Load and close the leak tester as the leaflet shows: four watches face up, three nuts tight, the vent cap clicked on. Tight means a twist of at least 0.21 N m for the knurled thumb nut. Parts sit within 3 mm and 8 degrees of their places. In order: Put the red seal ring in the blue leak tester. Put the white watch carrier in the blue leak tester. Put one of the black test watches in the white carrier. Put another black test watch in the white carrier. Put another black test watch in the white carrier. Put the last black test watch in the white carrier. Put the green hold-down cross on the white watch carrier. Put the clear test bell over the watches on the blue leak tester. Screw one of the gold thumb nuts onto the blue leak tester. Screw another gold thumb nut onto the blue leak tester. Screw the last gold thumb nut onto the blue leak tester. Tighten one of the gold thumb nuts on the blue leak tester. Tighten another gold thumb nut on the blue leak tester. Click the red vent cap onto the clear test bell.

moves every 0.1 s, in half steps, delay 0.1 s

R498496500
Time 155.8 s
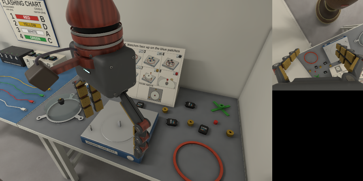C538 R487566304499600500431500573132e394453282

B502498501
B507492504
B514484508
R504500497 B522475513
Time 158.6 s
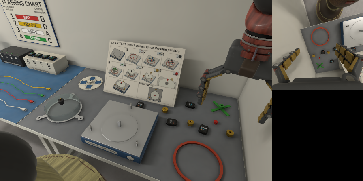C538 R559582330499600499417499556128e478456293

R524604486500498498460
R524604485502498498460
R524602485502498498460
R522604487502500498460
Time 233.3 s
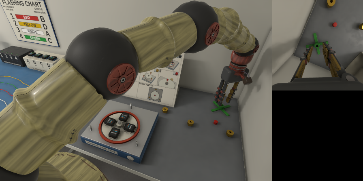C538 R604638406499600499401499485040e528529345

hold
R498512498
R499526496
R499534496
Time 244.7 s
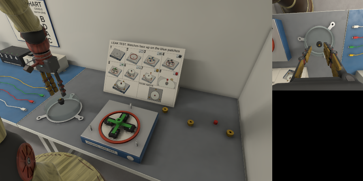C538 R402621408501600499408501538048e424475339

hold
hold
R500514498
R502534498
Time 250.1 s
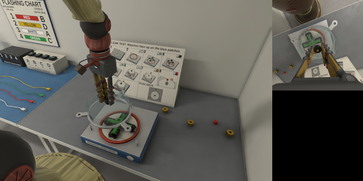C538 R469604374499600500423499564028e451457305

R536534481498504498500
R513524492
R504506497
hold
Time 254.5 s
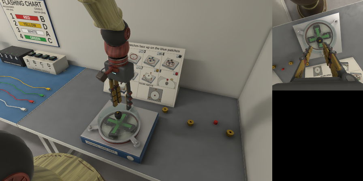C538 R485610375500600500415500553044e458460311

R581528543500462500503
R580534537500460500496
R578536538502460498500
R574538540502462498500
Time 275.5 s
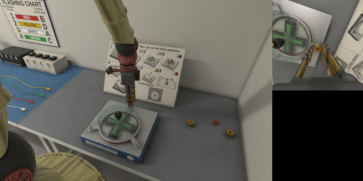C538 R489630399500600500496500600032e467477338

R502496498500380502500
R502496498500380500500
R500498498500380500500
R500498498500380500500
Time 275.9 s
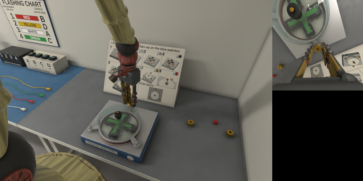C538 R489630398499600500423500564032e467477338

R500498498500380500500
R500496498500380500500
R500496498500382500500
R500496498502382500500
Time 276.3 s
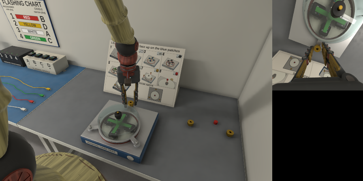C538 R489630398500600499401500485032e467477339

R500496498502380500500
R499496496500380500500
R499496496500380500500
R505498493500378500500
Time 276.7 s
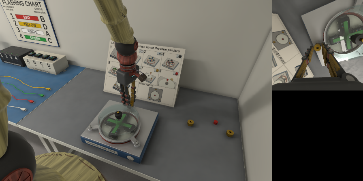C538 R489630399500600500444500417033e467477339

R504496497500380502500
R500498498500380500500
R500496498500380500500
R499496496500380500500
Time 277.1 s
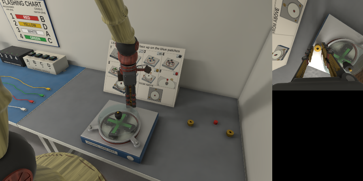C538 R490630399500600500514500401032e467477339

R500496498502388500500
R499496496502426500500
hold
R502496498500494500500
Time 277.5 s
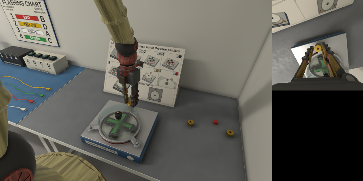C538 R489630399501600500583500444032e467477338

R502498498500500500467
hold
hold
R500496498
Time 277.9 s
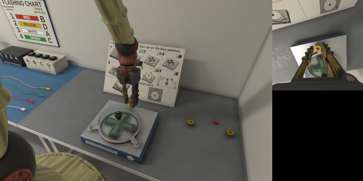C538 R489630399501600500584500446032e467477338

hold
hold
hold
hold
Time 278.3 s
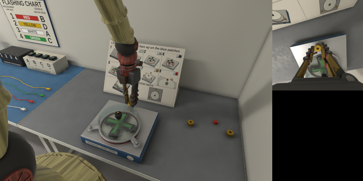C538 R490630399501600500584500446026e467477338

hold
hold
R498496498500546500500
R498496498500592500500
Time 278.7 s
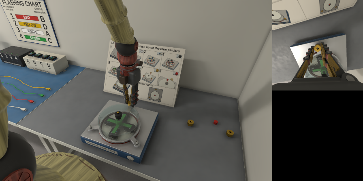C538 R490630399501600500584500445025e467477338

R498496498500618500500
R497496496500620500500
R498496498500622500500
R498496498500622500500
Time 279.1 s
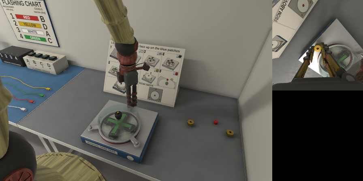C538 R490630399501600500538500408025e467477338

R498498498500622502500
R500498498500622500500
R500498498500622500500
R500498498500620500500
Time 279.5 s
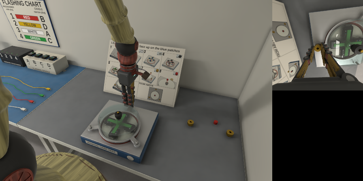C538 R490630399501600499447500415025e467477339

R500498498502620500500
R502498498502622500500
R502498498502622500500
R502498498500622500500
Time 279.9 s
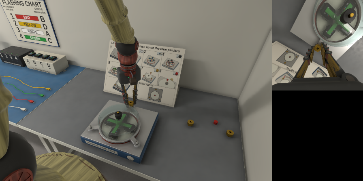C538 R490630399500600499402500482025e467477339

R501498496500620500500
R501498496500620500500
R501498496500620500500
R501498496500620500500
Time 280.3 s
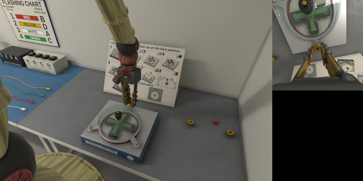C538 R490630399499600499421500562025e467477339

R501498496500620500500
R499496496500620498500
R499496494500620498500
R497496494500620500500
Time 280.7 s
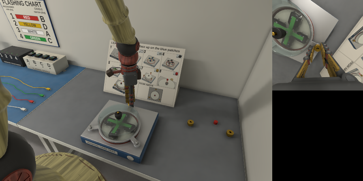C538 R490630399499600500493500600025e467477339

R497496494500620500500
R497496494500620500500
R497496494500620500500
R495496495500620500500
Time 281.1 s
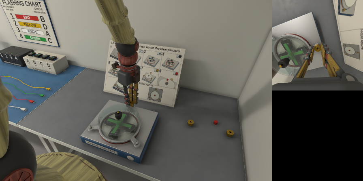C538 R490630399500600500569500572025e467477338

R495496497500620500500
R495496497500612500514
R495496497500574500507
hold
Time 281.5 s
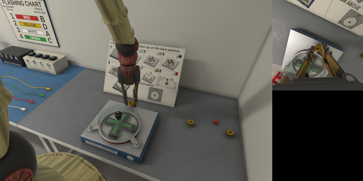C538 R490630399500600500600500498025e467477338

hold
R497496496500500500500
hold
hold
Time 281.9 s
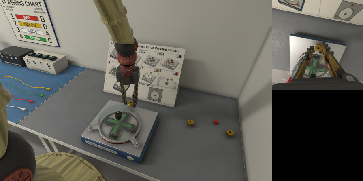C538 R489630398500600500599500485032e467477338

hold
hold
R504470497500496500500
R512444496500488500510
R539440491502460500500
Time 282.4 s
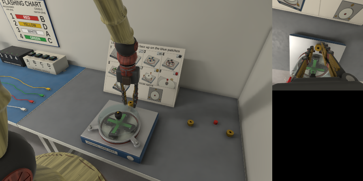C538 R489629398500600500599500485032e467476338

R566462479500428500500
R589486475500410500500
R598500476500404500500
R597514472498404500500
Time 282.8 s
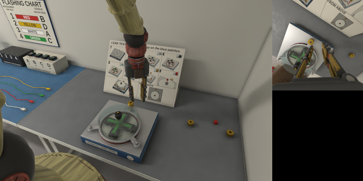C538 R501621396500600501596500527037e470473332

R595516473500404498500
R593518471500404498500
R593516471500404498500
R593518473500404498500
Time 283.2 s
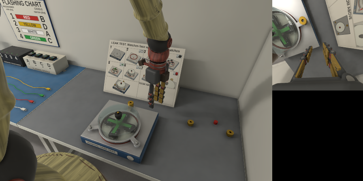C538 R518624391499600501566500576042e481476332

R594518477500404498500
R591518475500404498500
R589518475500406498500
R587518476502406500500
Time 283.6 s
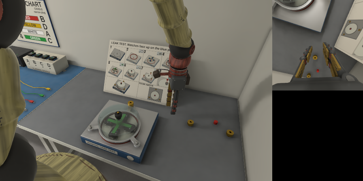C538 R539629386499600500496500600042e492482332

R584520478502412500500
R568526480500432498500
R548530485499456496500
R523520491500478498500
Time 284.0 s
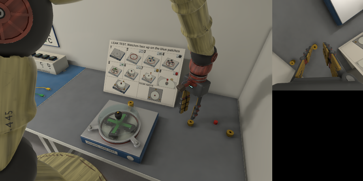C538 R555633381498600500441499581042e502488331

hold
hold
hold
hold
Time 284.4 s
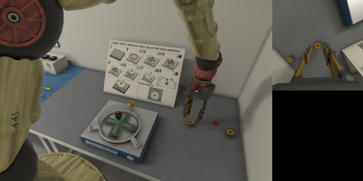C538 R559636380499600500434500575042e505491332

hold
R498498500
hold
R498498500
R498496500
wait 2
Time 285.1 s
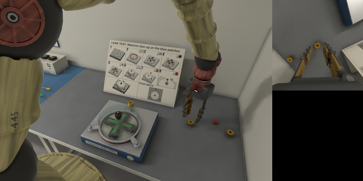C538 R558637381499600499434500575042e505491332

hold
R498512498
R497528496
R497536494
R501530496
